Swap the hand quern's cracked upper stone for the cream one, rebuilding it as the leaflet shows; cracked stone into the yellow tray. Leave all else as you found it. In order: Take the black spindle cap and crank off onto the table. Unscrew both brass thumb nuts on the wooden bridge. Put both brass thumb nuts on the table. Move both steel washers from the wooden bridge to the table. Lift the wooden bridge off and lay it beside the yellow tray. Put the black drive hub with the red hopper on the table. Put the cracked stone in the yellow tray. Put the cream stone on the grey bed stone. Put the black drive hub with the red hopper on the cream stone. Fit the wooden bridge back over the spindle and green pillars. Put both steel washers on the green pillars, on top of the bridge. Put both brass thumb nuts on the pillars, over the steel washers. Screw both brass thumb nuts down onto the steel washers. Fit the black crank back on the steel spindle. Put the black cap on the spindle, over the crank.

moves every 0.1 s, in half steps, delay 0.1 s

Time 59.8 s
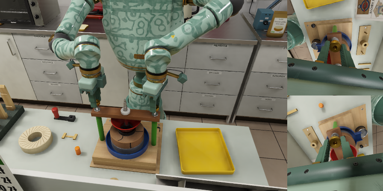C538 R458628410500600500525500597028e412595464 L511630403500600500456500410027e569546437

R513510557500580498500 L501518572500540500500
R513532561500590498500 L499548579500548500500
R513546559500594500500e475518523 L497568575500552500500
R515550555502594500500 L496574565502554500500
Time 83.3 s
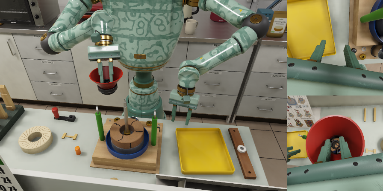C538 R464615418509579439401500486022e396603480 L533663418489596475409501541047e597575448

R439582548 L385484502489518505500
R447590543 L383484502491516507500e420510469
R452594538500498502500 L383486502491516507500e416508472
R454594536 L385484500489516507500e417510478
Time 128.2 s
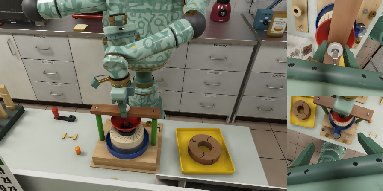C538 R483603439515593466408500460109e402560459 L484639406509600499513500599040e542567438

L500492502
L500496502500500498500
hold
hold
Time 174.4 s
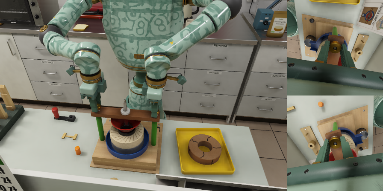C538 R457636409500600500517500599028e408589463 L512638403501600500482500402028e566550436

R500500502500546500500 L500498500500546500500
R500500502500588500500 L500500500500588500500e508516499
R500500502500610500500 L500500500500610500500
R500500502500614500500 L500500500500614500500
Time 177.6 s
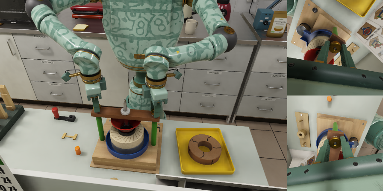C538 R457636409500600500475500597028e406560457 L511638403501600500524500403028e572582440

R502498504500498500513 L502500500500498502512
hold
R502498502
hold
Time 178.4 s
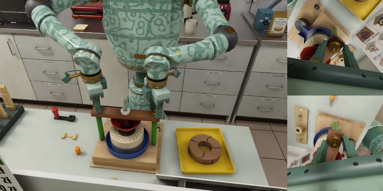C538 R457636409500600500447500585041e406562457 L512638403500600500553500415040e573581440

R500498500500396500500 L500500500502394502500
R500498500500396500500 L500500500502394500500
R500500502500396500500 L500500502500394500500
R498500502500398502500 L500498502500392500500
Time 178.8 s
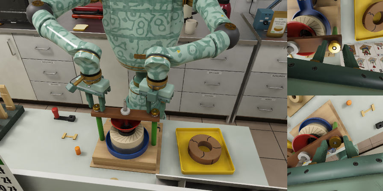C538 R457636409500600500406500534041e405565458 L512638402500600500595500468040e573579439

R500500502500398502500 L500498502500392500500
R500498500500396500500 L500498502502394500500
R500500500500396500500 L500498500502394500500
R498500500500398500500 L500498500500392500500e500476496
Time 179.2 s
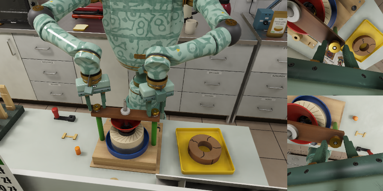C538 R457636409500600500413500451041e405570459 L512638402500600500585500553040e573574438

R500500502500398500500 L500500502500392500500
R500498502500396500500 L500500502500394502500
R500500502500396500500 L500500500500394502500
R500500500500398500500 L500498500502394500500
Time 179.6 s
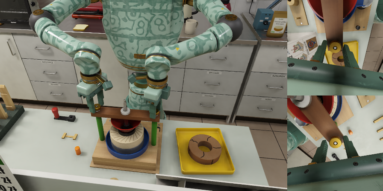C538 R457636409500600500470500405041e405574460 L512638403499600500522500598040e573570438

R500498500500404500500 L500498500502400500500
R500498500500438500500 L500498502500436500500
L500498502500476500500
hold
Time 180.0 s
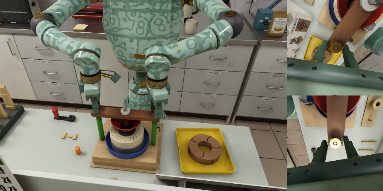C538 R457636409500600500516500401041e405576460 L512638402500600500474500597040e573568437

R500500502498500500460 L500500502500500500460
hold
hold
hold
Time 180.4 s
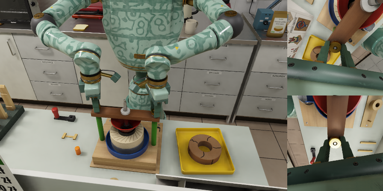C538 R457636409500600500516500401028e405576460 L512638403500600500474500596028e573568437

R500500502500508500500 L500498500500508500500
R500500502500542500500 L500498500500544500500
R500500502500580500500 L500498500498584500500
R500500502500600500500 L500500500498604500500
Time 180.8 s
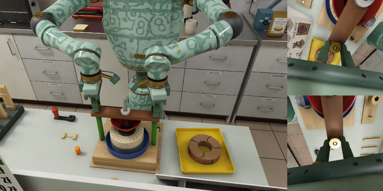C538 R457636409500600500487500401028e405575460 L512638403500600500505500600028e573569438

R500500502500604500500 L500500500498606500500e502512502
R500500502500604500500 L500500500498606500500
R500500502500604500500 L500500500498608500500
R500500502500604500500 L502500500498608500500
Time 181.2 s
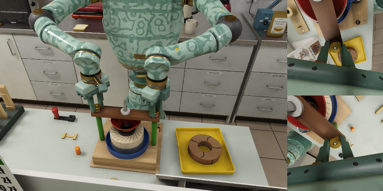C538 R457636409500600500422500438028e405571459 L512638403500600501574499567028e573573438

R500500502500604500500 L502500502498608500500
R500500502500602500500 L502500502498606500500
R500500502500602500500 L502500502498606500500
R500500502500604500500 L502500502498608502500
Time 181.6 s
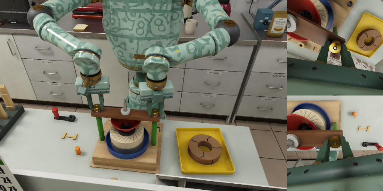C538 R457636409500600500400500508028e405567458 L511638402501600501600499496028e573577439

R500500502500604500500e503474496 L502500502498608502500
R500500502500606500500 L502500502498610502500
R500500502500608500500 L504500502498612502500
R502500502500610500500 L504500502498612500500
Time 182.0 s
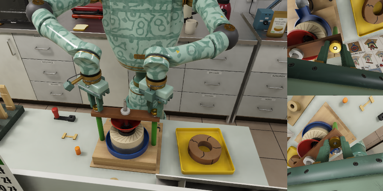C538 R457637409500600500431500573029e406563457 L511638403500600500568500427028e573581440

R500500502500604500500 L504500502498604500500
R500500502500568500500 L504500502500572498500
hold
R498498502500510500500
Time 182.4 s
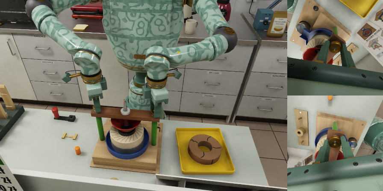C538 R458637409500600500471500596028e407560457 L511638403500600500527500404028e573583440

hold
hold
R498498502500506502511 L502500500500504500511
hold
R498498502500506500500
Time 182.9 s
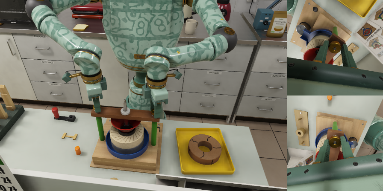C538 R458637409500600500472500596029e407560457 L512638402500600500526500404039e573583440

R500498500
hold
hold
R500496502 L502496502
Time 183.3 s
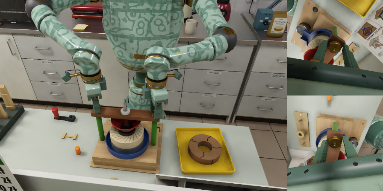C538 R457637409500600500475500597039e406560457 L512638403500600500525500403039e573583440

R500484502 L500482502
R498466502500498500500 L500466502
R493450511500492502500 L501450508500492500500
R485448522498480502500 L502448516500478500500
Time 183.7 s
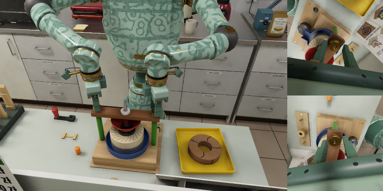C538 R457632410500600500473500596039e405556458 L512634403500600500526500403039e574579440

R467478544498454504500 L505470526500450500500
R449514565497430506506 L506500536500424500495
R438540572495416507500 L505520542502412500500
R436552568495412507500 L505528542502408500500
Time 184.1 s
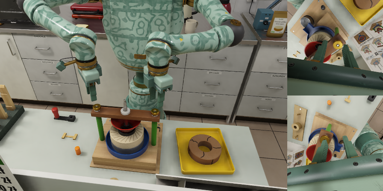C538 R449630420497600497439501579045e392557466 L513630409500600500563500422034e578575440

R435560560495412507500 L507536539500408500500
R436564554493412505500 L506540536500408500500
R435568548492414503500 L506540530502410502500
R435572542492414503500 L505536526502410502500
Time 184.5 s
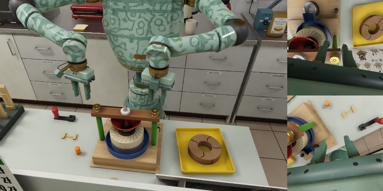C538 R435643432498599490403501526045e378567480 L514637417500600500598500478034e582576441

R436576540492414503500 L505538524500408500500
R438576540492414501500 L504540520500408500500
R438574540492416499500 L502542520500410500500
R436574540494416497500 L504544518502410500500
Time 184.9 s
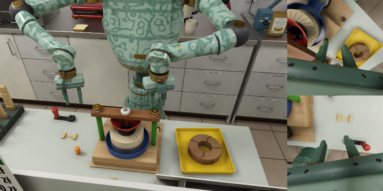C538 R423657439504599485404500472045e371573492 L515645421500600500593500536034e583578442

R437574542493414495500 L504546518502410500500
R439574542493414495500 L504546516500408502500
R441572541495414495500 L504548516500408502500
R443568541495418495500e501514508 L504548516500408500500
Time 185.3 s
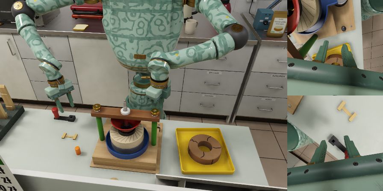C538 R408675449519597488444501417045e367577504 L516656425500600500544500590034e583582443

R454556534495434495500 L504548516500410500500
R466538522498454496500 L502548516500410500500
R483518512500476498500 L504548518500410500500
L504548516500408502500
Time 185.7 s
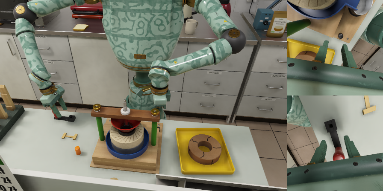C538 R399686455526596495483500401045e367580505 L516666428500600500479500598034e582588445

L504548518500408502500
L504548518500410500500
L504548516500410500500
L504546516500410502500
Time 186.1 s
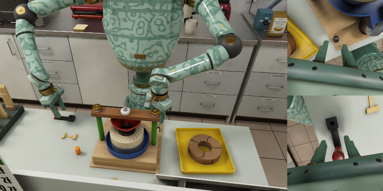C538 R399686455526596496484500401045e367580505 L517677432500600500423501563034e581594447

L504542514500418502500e495522511
L503534512500434500500e495518509
L501520508500462500500
L500506504500486502500
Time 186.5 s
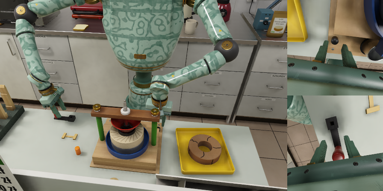C538 R399686455526596496484500401045e367580505 L518685434501600500401501514034e580598450

hold
L500498500500500500500
hold
hold
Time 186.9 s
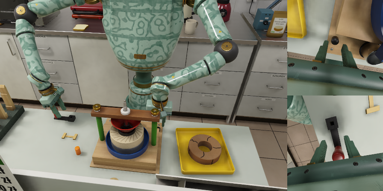C538 R399686455526596496484500401045e367580505 L518686435500600500401500512034e581598450

R500512500500498500500 L500512498
R502526500 L502524496
R506532499 L502530496
R508528499 L502530498
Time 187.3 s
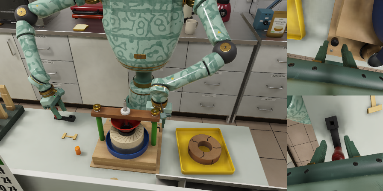C538 R400690455526596496485500401045e369583503 L518689434500600500401500512034e579601451

R506522499500500502500 L500524500
R504516500 L500516500
R502508500
hold
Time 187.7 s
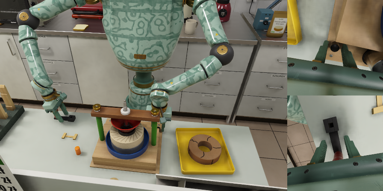C538 R401694455526597496485500401045e370586501 L518694434500600500401500512034e578603452

hold
R500498500500500500460 L500500502500500500466
R500498500500500500460
R500500500500500500460
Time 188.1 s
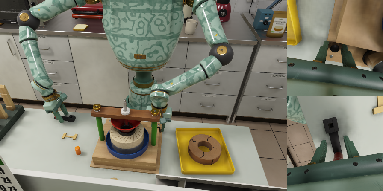C538 R401694454526597496485500401021e370586501 L518694434500600500401500512020e578603452

R500500502500500500479
hold
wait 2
R500486500 L502484500
R502470500 L500466500
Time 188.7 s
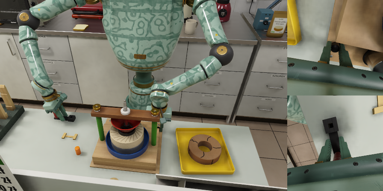C538 R401694455526597496485500401021e370586501 L518694434500600500401500512020e578603452

R504446498 L500444498
R508428497 L500426496
R520418485 L495410491504496500500
R535418476 L488404483508494499500
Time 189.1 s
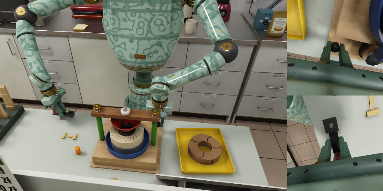C538 R401684454525597496485500401021e367580504 L518683433500600500401500512020e581597449

R552422463500498498500e500470482 L483400472512490499500
R563428456 L480398464512488499500
R569430453 L477398462512486499500
R571430453 L476398465514486500500
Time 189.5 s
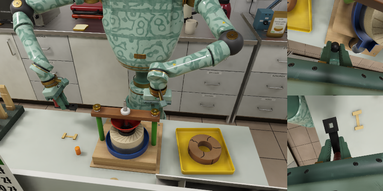C538 R413666446526597497486500401021e368573499 L514659426500600507400500503020e579582442

R569430453 L476398465514488500500
R569432453 L477398462512488501500
R569432453 L475400463512488501500
R569430453500498498500e530472444 L476398465512486501500
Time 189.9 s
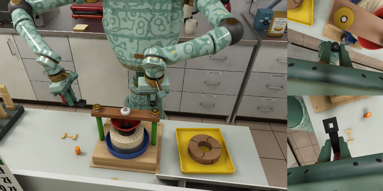C538 R427652436526597497486500401021e372569489 L509638418499599516400500494020e573569438

R569430453e535468441 L476398465512486501500
R569430453 L476398465510488501500
R569434453 L478400464510488503500
R571436451500498500500 L478404466510488503500
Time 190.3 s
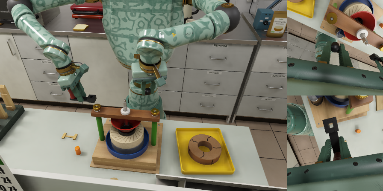C538 R442637426526597497487501401021e380563477 L503616410496597525401500484020e565557436

R572438449 L483424474510490501500
R574440449 L488448481506492501500
R576446448498500498500 L493474493
R575454451 L500490498
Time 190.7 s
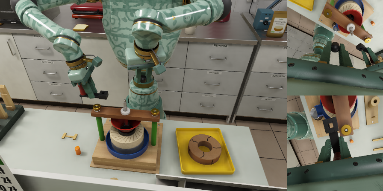C538 R456626417526597498488501401021e390558468 L500602405493595530403500478020e558551436

R560464461
R541476473
R519486488
hold
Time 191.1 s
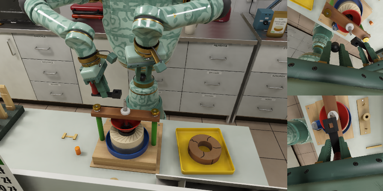C538 R469619408526597497488500401021e402555459 L500601404493595530403500477020e558550436

hold
R500498502500498500500
hold
hold
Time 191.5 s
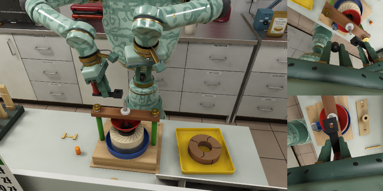C538 R469618408526597497489500401021e402555459 L500601405493595530403500477020e558550436

R514502500500502500500
R526506499
R528510499500502500500
R520510498e513500494
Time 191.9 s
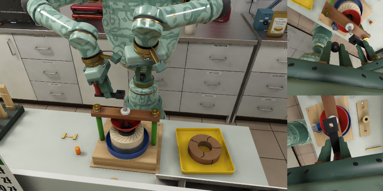C538 R473620407526597497488500401021e406556458 L500601405493595530403500477020e558550436

R510512499
R502512502 L498498502
R500512502
R500510502
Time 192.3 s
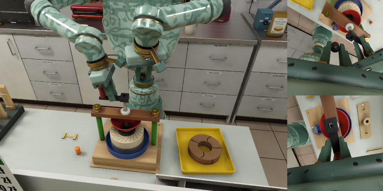C538 R474623407526597497488500401021e407557457 L500601405493595530403500477020e558550436

hold
R500500502
hold
hold
hold
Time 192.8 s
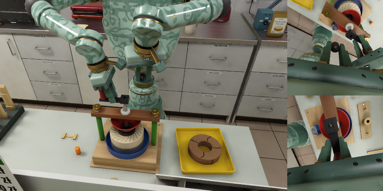C538 R475624407526597497488500401021e407558457 L500601405493595530403500477020e558550436

R500500500
R500502500
R500506502
R500508502
R500512502
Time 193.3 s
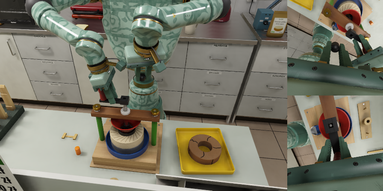C538 R475626407526597497487500401021e407559457 L500601405493595530403500477020e558550436

R500514502
R500516502
R500514502
R500508502
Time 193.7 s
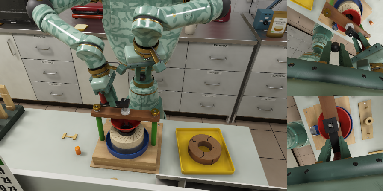C538 R475629407526597497488500401021e407561457 L500601405493595530403500477020e558550436

hold
hold
R500500500500502500511
hold
hold
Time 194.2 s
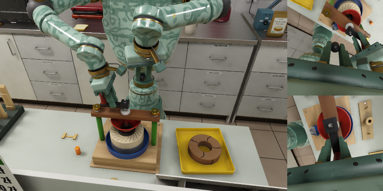C538 R475630407526596497487500401032e407561457 L500601405493595530403500477020e558550436

hold
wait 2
R498490502
R494474503
R488452503
